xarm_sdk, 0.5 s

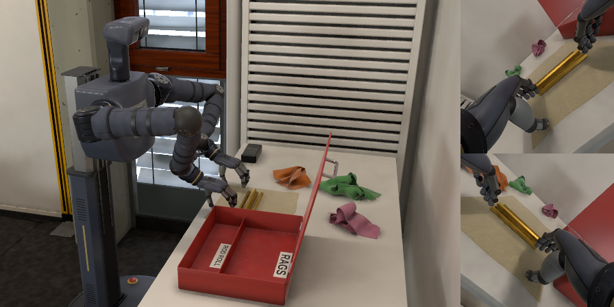R 429 18 831, 26 7 -96, 93 26 27, 56, tips 15 11 125, 21 82 126, 4 82 126, -12 83 121, -28 85 109. L 415 202 830, 32 -3 -95, -94 9 -32, 59, tips 15 -8 124, 21 -82 125, 4 -82 125, -12 -83 121, -28 -85 110. Base. Camera 1031 -1624 1747, -31 87 -38, 94 33 0
right.set_servo_cartesian([429.2, 17.8, 831.3, 164.4, 0.4, 105.6])
right.set_gripper_position(492)
right.move_thumb(14.7, 11.4, 124.6)
right.move_index(20.8, 82.2, 125.5)
right.move_middle(4.4, 81.8, 125.7)
right.move_ring(-12.3, 82.8, 121.4)
right.move_little(-27.6, 85.2, 109.1)
left.set_servo_cartesian([414.7, 201.6, 829.5, -161.4, 0.1, -95.2])
left.set_gripper_position(526)
left.move_thumb(15.0, -7.7, 124.0)
left.move_index(20.9, -82.3, 125.4)
left.move_middle(3.7, -81.9, 124.9)
left.move_ring(-12.3, -82.9, 121.2)
left.move_little(-27.7, -84.6, 109.5)
base.move(0.0, 0.0, 0.0)

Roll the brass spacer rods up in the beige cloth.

right.set_servo_cartesian([418.1, 13.4, 822.4, 179.8, 0.3, 106.9])
right.set_gripper_position(494)
right.move_thumb(14.8, 11.6, 124.6)
right.move_index(20.7, 81.6, 125.5)
right.move_middle(4.4, 81.2, 125.7)
right.move_ring(-12.2, 83.0, 121.4)
right.move_little(-27.5, 85.2, 109.1)
left.set_servo_cartesian([404.0, 204.4, 822.3, -176.8, 0.0, -96.7])
left.set_gripper_position(496)
left.move_thumb(15.0, -10.4, 124.0)
left.move_index(20.9, -82.5, 125.4)
left.move_middle(3.7, -82.0, 124.9)
left.move_ring(-12.3, -83.1, 121.2)
left.move_little(-27.7, -84.5, 109.6)
